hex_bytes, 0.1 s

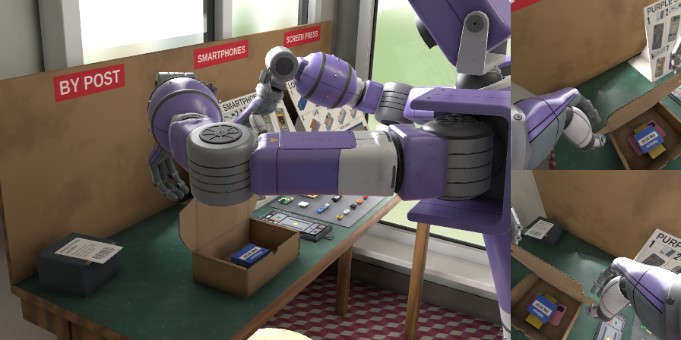R 5 450 1330, 18 91 -37, -83 35 43, 22, tips 15 28 125, 21 65 125, 4 65 125, -12 66 122. L -123 450 1129, 42 91 -2, 74 -35 -57, 22, tips 15 -29 125, 21 -65 125, 4 -66 125, -13 -66 121. Base. Camera 662, 1 34 94, 100 -2 0

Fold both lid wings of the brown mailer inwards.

80282386E800800800C7B8008198008008008008007ED8008007ED8007FE7DC865800800800C7C7FF7ED80080080D7FF8008168008008167F9800800800
